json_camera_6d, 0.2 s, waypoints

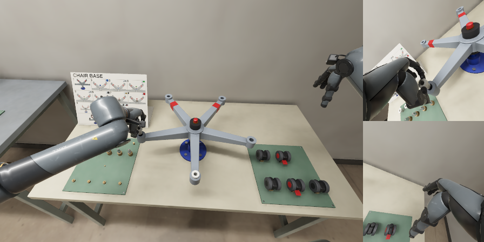R 490 -96 566, 1 70 72, 41 -66 63, 96, tips 17 -13 122, 29 106 123, 6 107 125, -18 107 121. L -170 36 648, 0 69 72, -11 72 -69, 9, tips 17 -28 107, 25 -62 109, 6 -45 63, -14 -43 56. Base. Head -10 46. Camera 711, 0 -70 -72
{"right": {"position": [0.490, -0.096, 0.566], "rotation": [-0.911, -0.291, 0.291, 0.412, -0.656, 0.632], "gripper": 0.096, "thumb": [0.017, -0.013, 0.122], "index": [0.029, 0.106, 0.123], "middle": [0.006, 0.107, 0.125], "ring": [-0.018, 0.107, 0.121]}, "left": {"position": [-0.170, 0.036, 0.648], "rotation": [0.994, 0.083, -0.076, -0.112, 0.718, -0.686], "gripper": 0.009, "thumb": [0.017, -0.028, 0.107], "index": [0.025, -0.062, 0.109], "middle": [0.006, -0.045, 0.063], "ring": [-0.014, -0.043, 0.056]}, "base": [0.000, 0.000, 0.000], "head": [-0.176, 0.801]}

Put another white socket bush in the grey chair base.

{"right": {"position": [0.490, -0.096, 0.566], "rotation": [-0.915, -0.282, 0.287, 0.402, -0.658, 0.637], "gripper": 0.096, "thumb": [0.017, -0.013, 0.122], "index": [0.029, 0.106, 0.124], "middle": [0.006, 0.107, 0.125], "ring": [-0.018, 0.107, 0.121]}, "left": {"position": [-0.170, 0.046, 0.659], "rotation": [0.994, 0.083, -0.076, -0.113, 0.719, -0.686], "gripper": 0.000, "thumb": [0.017, -0.032, 0.106], "index": [0.024, -0.055, 0.106], "middle": [0.006, -0.045, 0.063], "ring": [-0.013, -0.043, 0.056]}, "base": [0.000, 0.000, 0.001], "head": [-0.179, 0.801]}
